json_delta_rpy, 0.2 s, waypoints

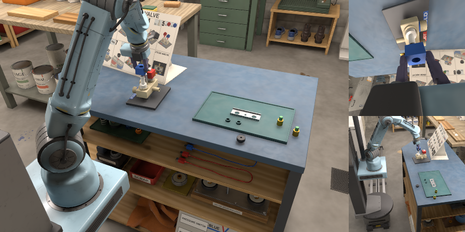R 530 10 159, 22 2 -98, -7 100 0, 35. Base. Camera -338 -541 675, 72 36 -59, 43 -90 -3

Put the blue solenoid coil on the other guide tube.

{"arm": {"position": {"x": -3.3, "y": -2.7, "z": -7.0}, "rotation": {"roll": -0.2, "pitch": -1.1, "yaw": 0.0}, "grip": 0.00}}
